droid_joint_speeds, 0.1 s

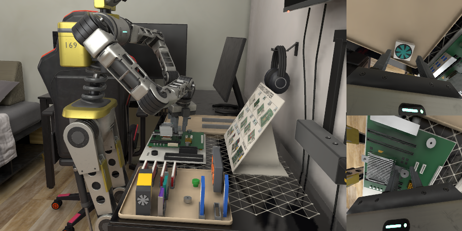R joints 43 5 -74 88 49 -89 -46, 334 76 824, -8 15 -99, 87 49 0, 30. L joints 79 69 -126 122 -123 55 -101, 280 291 814, 0 -1 -100, 24 -97 1, 67. Torso joints 477. Base. Camera 392 -1267 1228, -6 97 -25, 100 7 2

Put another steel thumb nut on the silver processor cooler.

[0.00, 0.00, 0.00, 0.00, 0.00, 0.00, 0.00, 0.68, 0.00, 0.00, 0.00, 0.00, 0.00, 0.00, 0.00, 0.39, 0.000, 0.000, 0.000, 0.00]
